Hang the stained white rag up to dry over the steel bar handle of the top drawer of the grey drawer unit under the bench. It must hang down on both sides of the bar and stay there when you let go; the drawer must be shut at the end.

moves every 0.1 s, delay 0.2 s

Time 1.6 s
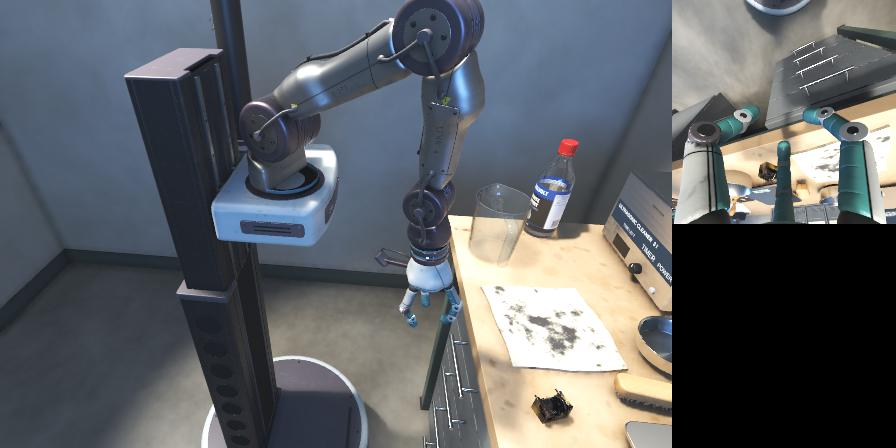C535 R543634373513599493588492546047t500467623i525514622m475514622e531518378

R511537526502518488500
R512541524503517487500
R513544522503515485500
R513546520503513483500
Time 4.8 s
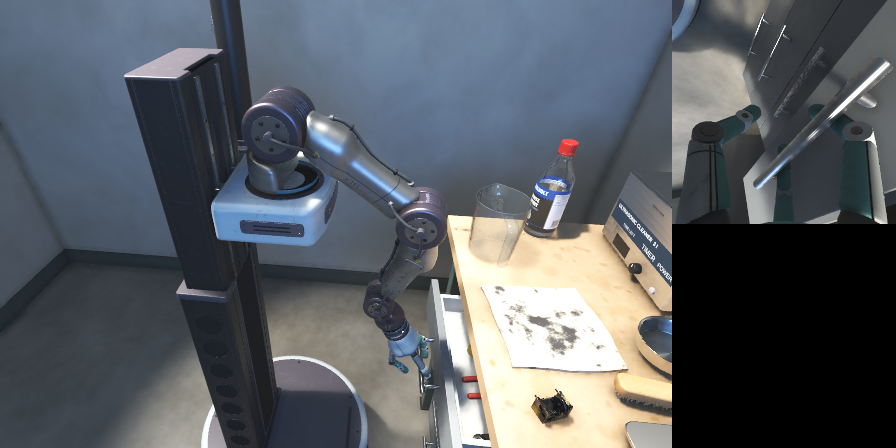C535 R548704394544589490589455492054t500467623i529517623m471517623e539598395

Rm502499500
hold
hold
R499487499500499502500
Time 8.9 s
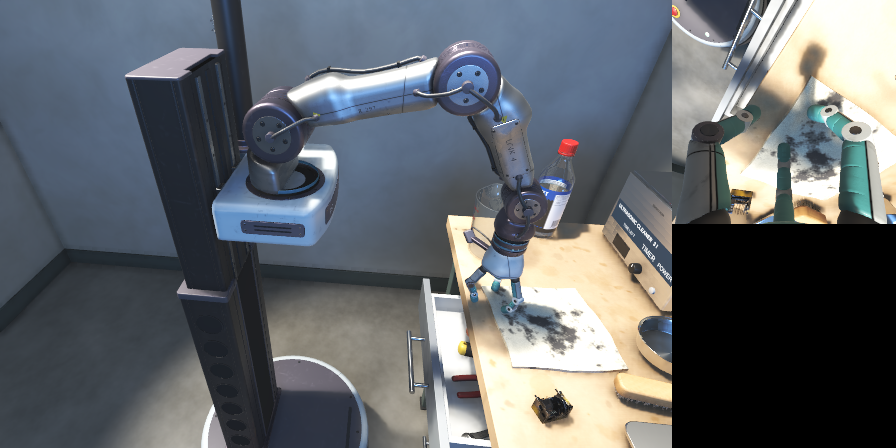C535 R579642390500600500600500501052t500467623i529516623m472516623e547537395

R500505499
R499505499
R499505499
R499504499
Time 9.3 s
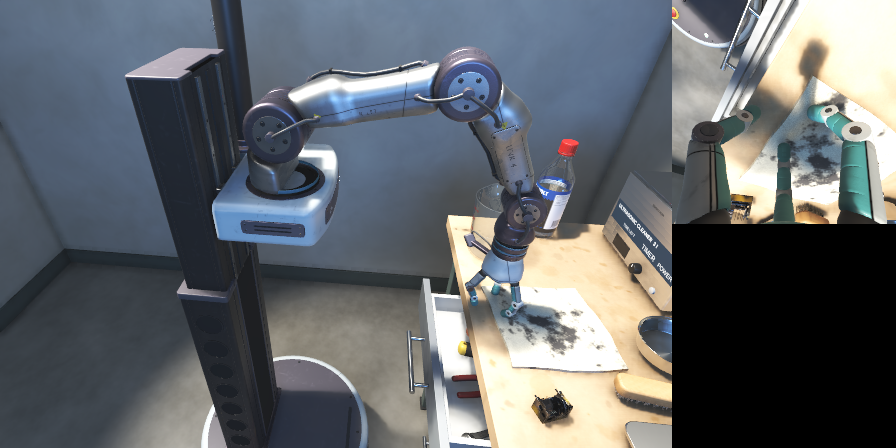C535 R579644390500600500600500499052t500467623i529516623m472516623e547539395

R499499499
R499499499
hold
hold
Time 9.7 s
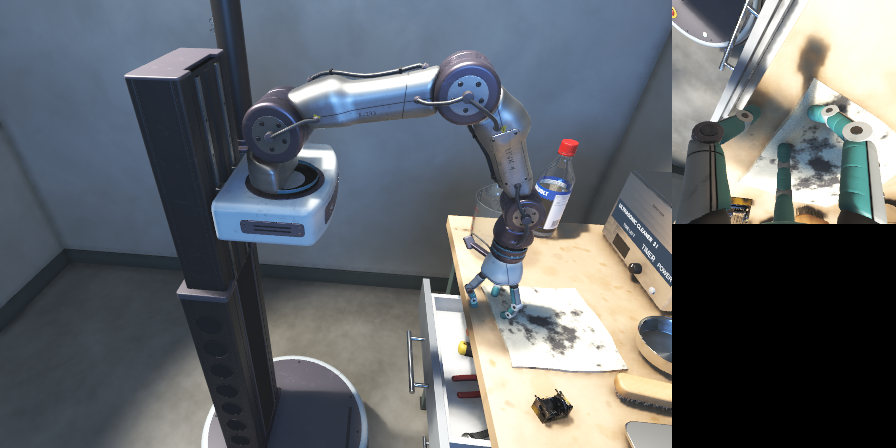C535 R579645390500600500600500499052t500467623i529517623m472516623e548540395

Ri499500500m499501500
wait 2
R499501499
R499502499
R499503499
Rm499501501
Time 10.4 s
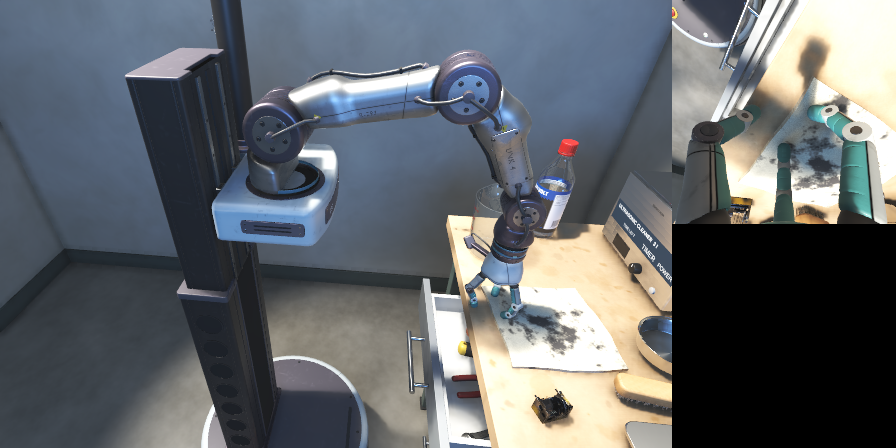C535 R579645390500600500600500499052t500467623i529517623m472516623e548540395

hold
hold
Ri491495500m509495500
Ri493496503m507496503
Ri485491495m515491495
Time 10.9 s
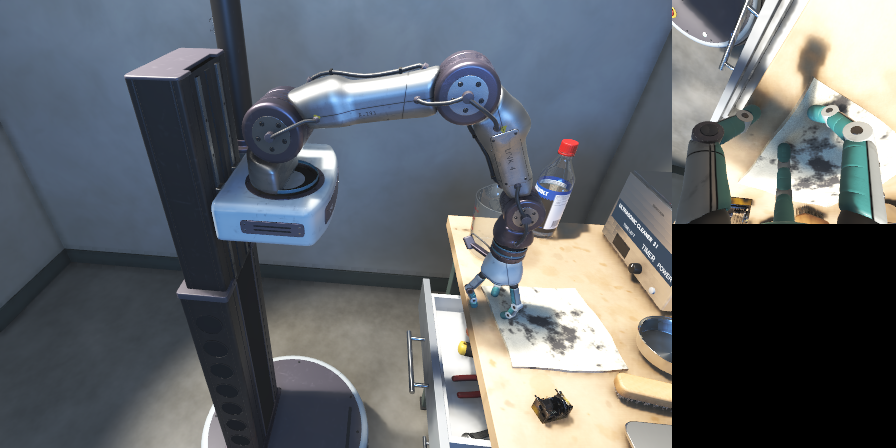C535 R579645390501600500600499499052t500467623i529517623m472516623e548540395

R498502500i485491494m515491494
R498503500i485491494m515491494
Ri486492492m514492492
Ri487492491m513492491
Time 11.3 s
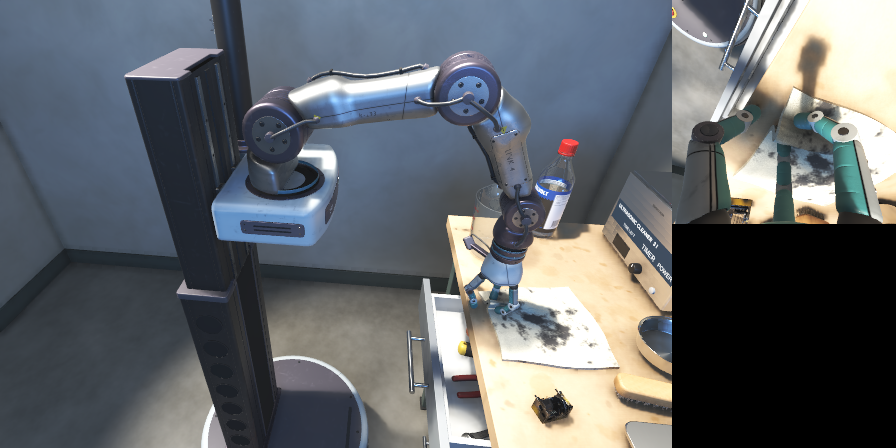C535 R579646390500600500600500499029t500467623i514508619m486508620e548540395

Ri487493491m513493490
hold
Ri488493492
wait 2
R499489500
R498477500
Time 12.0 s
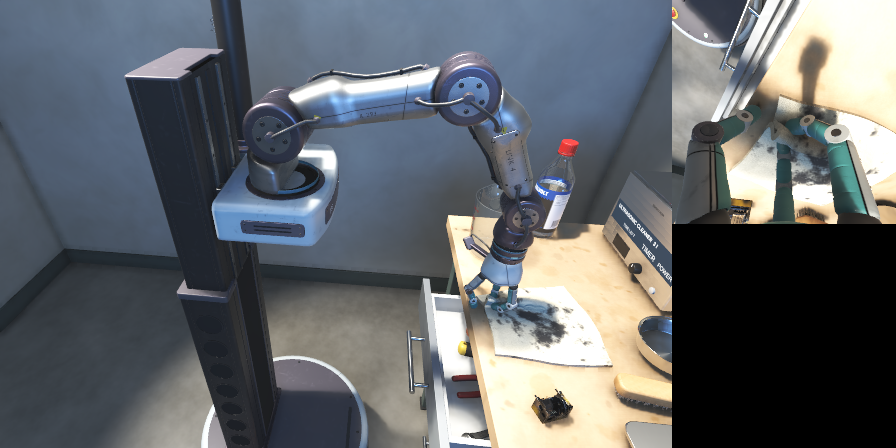C535 R579646390500600500600500499021t500467623i508505616m492505617e548540395

R496462499500499500500
R495452499500497500500
R493445498500493500500
R492444498500489500500
